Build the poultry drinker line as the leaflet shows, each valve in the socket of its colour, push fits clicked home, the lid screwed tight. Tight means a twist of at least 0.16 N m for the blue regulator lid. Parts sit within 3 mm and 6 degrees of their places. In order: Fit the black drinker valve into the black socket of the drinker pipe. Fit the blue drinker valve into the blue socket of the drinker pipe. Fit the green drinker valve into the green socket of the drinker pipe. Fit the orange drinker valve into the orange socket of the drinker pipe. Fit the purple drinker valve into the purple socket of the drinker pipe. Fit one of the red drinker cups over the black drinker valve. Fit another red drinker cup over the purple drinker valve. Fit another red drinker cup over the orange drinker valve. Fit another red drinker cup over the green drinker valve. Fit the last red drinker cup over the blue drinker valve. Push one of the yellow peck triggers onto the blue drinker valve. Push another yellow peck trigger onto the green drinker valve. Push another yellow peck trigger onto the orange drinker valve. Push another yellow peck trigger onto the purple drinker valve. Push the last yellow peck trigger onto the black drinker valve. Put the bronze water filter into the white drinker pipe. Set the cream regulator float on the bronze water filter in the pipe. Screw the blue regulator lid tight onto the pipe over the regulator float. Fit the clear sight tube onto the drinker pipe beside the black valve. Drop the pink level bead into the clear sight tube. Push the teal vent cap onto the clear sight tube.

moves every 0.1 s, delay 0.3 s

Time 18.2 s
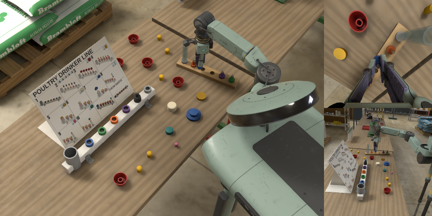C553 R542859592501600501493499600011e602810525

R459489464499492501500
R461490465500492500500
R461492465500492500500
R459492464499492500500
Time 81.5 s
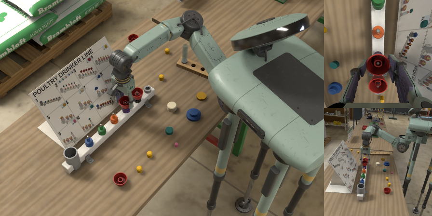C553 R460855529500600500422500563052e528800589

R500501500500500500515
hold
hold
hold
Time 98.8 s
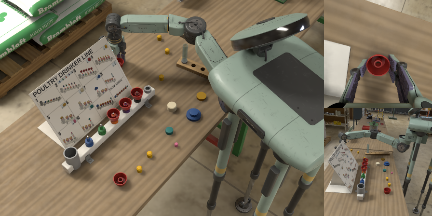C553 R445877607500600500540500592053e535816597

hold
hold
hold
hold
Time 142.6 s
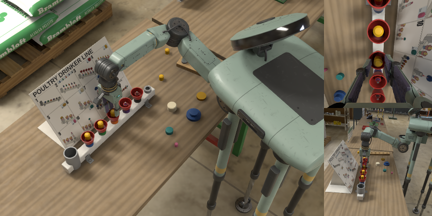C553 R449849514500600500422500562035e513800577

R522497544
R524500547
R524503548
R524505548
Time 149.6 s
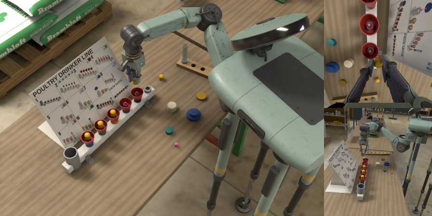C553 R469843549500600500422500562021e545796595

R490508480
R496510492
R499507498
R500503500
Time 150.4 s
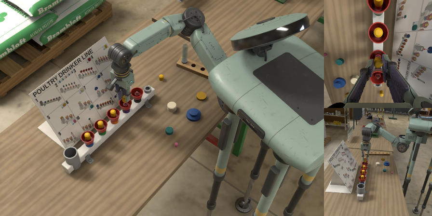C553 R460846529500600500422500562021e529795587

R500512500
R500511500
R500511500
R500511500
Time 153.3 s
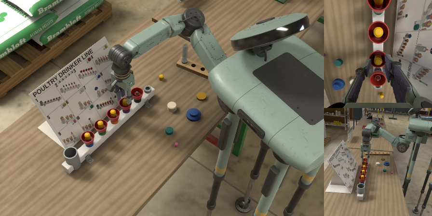C553 R460847529500600500422500562039e529795587

R530509544
R530513544
R529515541
R529518542
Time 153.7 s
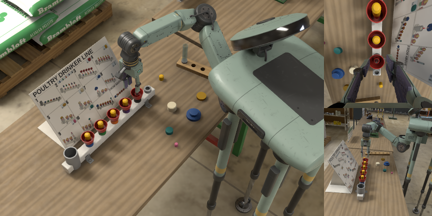C553 R470843543499600500422500563043e543795594

R529520542
R528521541
R527522539
R525524537
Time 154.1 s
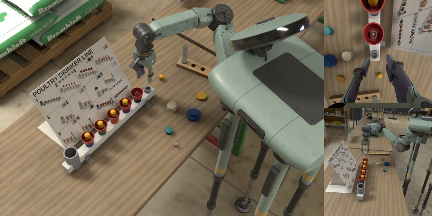C553 R482849562499600500422500562043e563802602

R521525531
R516524523
R509520513
R504514505
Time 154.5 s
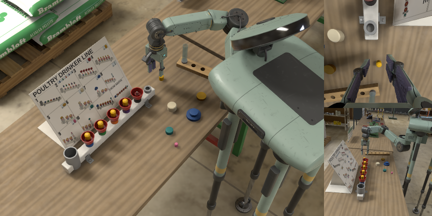C553 R494859579500600500422500562043e580811604

R501507501
hold
hold
R500509499
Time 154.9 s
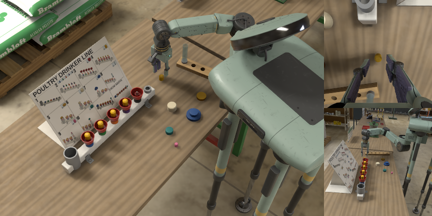C553 R498868586500600500422500562043e586816605

R500517499
R499518500
R499513500
R500507500
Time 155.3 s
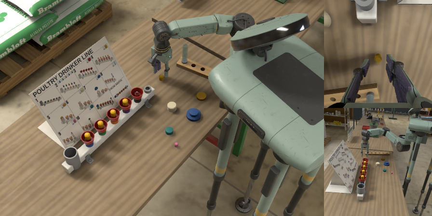C553 R498870586500600500422500562043e586817605

hold
hold
R500500500500500500469
hold
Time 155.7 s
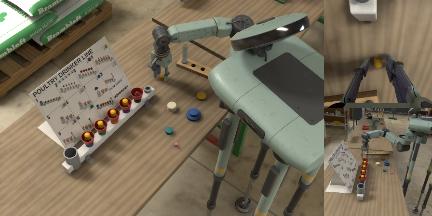C553 R498875585500600500422500562043e586820605

hold
hold
hold
hold
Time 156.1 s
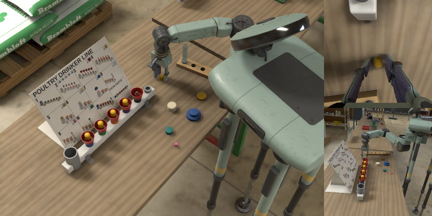C553 R498876586500600500422500562035e586820605

hold
hold
hold
hold
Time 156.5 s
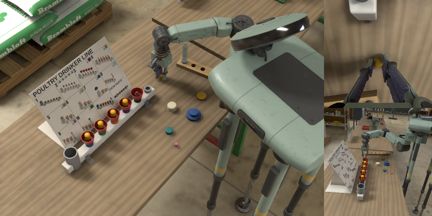C553 R498875586500600500422500562021e586820605

hold
hold
R500490499
R498480497
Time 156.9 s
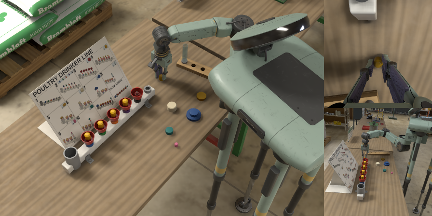C553 R498875586500600500422500562021e586820605

R493470489
R487465480
R483465473
R480468469
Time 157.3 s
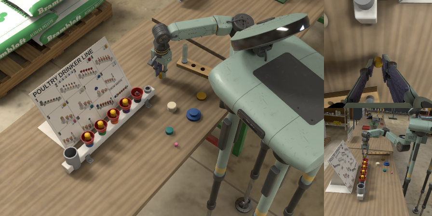C553 R498870584500600500422500563021e586818605

R478472467
R477473464
R477476463
R476478463
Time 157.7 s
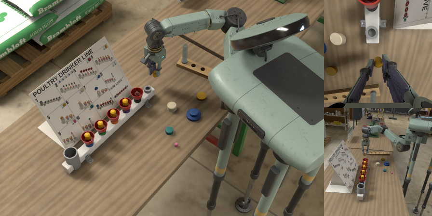C553 R490855572500600500422500562021e576808604

R476482463
R477487464
R480495469
R484502476
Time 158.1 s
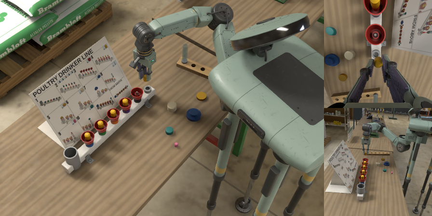C553 R480845556500600500422500563021e560799600

R491507486
R497509495
R500507499
hold
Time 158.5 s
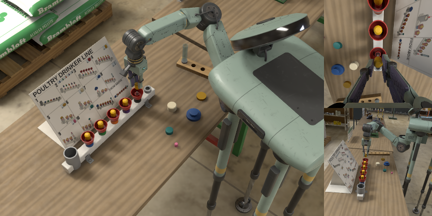C553 R472843544500600500422500562021e546795595

hold
hold
R500506501
R500511501
R500512500
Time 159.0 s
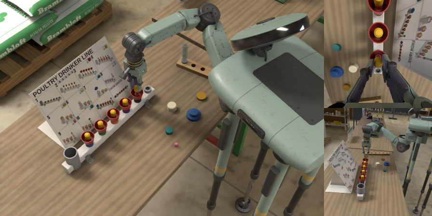C553 R472846543500600500422500562021e545796595

R500511500
R500511500
R500510500
R500512500
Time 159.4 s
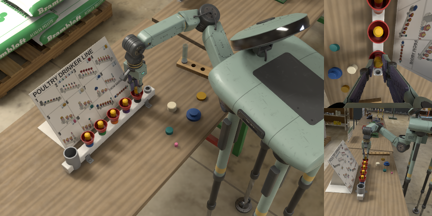C553 R472849543500600500422500562021e545797596

R500516500
hold
hold
R500509500
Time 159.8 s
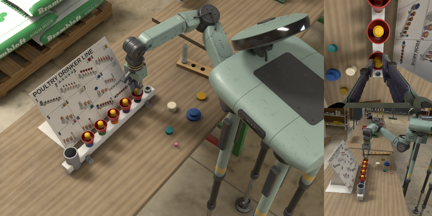C553 R472851543499600500422499563021e545798596

R500503500
R500500500
R500498500
R500497500
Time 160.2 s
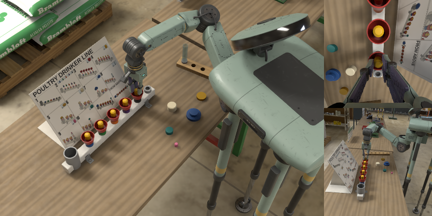C553 R472851543500600500422500563021e545798596

hold
hold
R500497500500500500513
hold
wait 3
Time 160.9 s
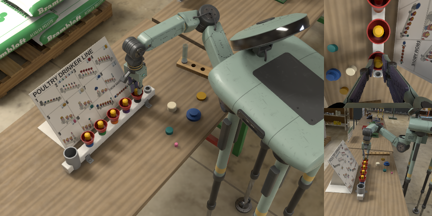C553 R472851543500600500422500562021e545798596

hold
hold
hold
R500492500500500500531e499500500
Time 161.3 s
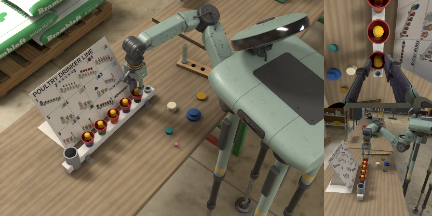C553 R472851543500600500422500562034e545798596

R501483501
R508480504
R518483509
R530491514
R538498518
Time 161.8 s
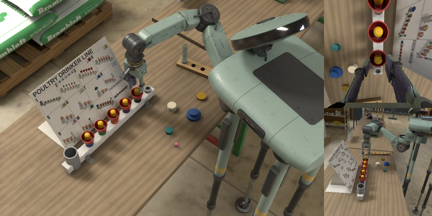C553 R472846544500600500422500562043e545797596

R540504519
R538507518
R532508515
R526507512
